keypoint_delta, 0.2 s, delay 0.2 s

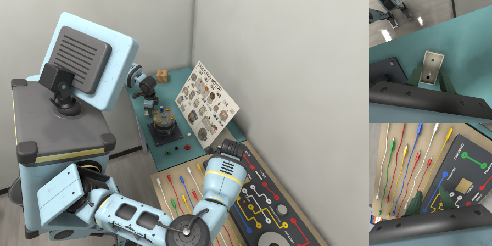R 167 782 389, 0 100 -1, 48 1 87, 42. L -171 928 903, 1 100 -1, 12 0 99, 40. Base. Camera 1794, 2 75 66, 100 -3 0

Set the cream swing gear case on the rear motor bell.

R500500500 L500492500497499490504499509
